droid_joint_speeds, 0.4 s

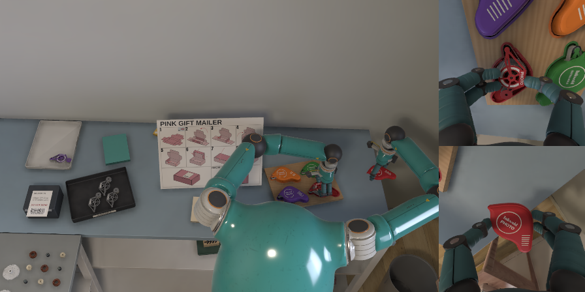R joints 90 78 -68 91 -87 85 -119, 538 -356 88, 1 -2 -100, 89 -46 2, 66, tips 0 -42 145, 12 40 147, -12 43 146. L joints 107 12 -78 74 -95 85 106, 442 -141 30, 0 0 -100, 93 37 0, 34, tips 0 27 130, 12 -25 131, -12 -24 131. Torso joints 424. Base. Camera -694 84 1652, 61 11 -79, 22 -98 3

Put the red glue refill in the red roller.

[0.00, 0.00, 0.00, 0.00, 0.00, 0.00, 0.00, 0.59, 0.000, 0.000, 0.000, 0.000, 0.000, 0.000, 0.000, 0.000, 0.000, 0.00, 0.00, 0.00, 0.02, 0.00, 0.00, 0.02, 0.84, 0.000, 0.000, 0.000, 0.000, 0.000, 0.000, 0.000, 0.000, 0.000, 0.000, 0.000, 0.000, 0.000]
